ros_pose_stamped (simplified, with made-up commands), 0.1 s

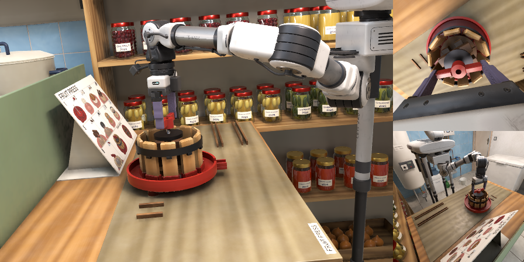R 744 38 185, 1 -1 -100, -26 -96 0, 100. Base. Camera 669 1052 432, 0 -96 -27, -100 2 -8
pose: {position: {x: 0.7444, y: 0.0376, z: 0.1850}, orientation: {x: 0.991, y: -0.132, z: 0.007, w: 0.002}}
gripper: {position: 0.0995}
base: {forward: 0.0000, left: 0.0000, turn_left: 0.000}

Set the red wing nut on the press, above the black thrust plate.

pose: {position: {x: 0.7435, y: 0.0371, z: 0.1820}, orientation: {x: 0.991, y: -0.132, z: 0.007, w: 0.002}}
gripper: {position: 0.0895}
base: {forward: 0.0001, left: -0.0001, turn_left: 0.000}
